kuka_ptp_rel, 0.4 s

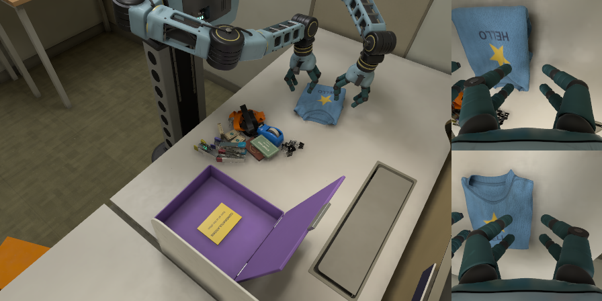R joints 78 -19 -96 68 -109 80 66, 389 195 828, 16 6 -99, -91 -38 -17, 43, tips 19 -30 131, 19 30 131, -19 30 131, -19 -29 131. L joints 89 41 -106 72 -79 79 52, 533 256 827, -14 -5 -99, 91 38 -15, 46, tips 19 31 131, 19 -31 131, -19 -30 131, -19 31 131. Torso joints 653. Base. Camera 868 -633 1563, -47 44 -77, 69 73 0

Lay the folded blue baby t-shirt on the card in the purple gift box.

R: PTP_REL {A1 -0.90, A2 -0.10, A3 -0.89, A4 -1.01, A5 -0.81, A6 -1.41, A7 -0.21}
R: GRIP(43.6)
L: PTP_REL {A1 -1.15, A2 -0.94, A3 -0.03, A4 -1.41, A5 0.39, A6 -0.15, A7 -0.61}
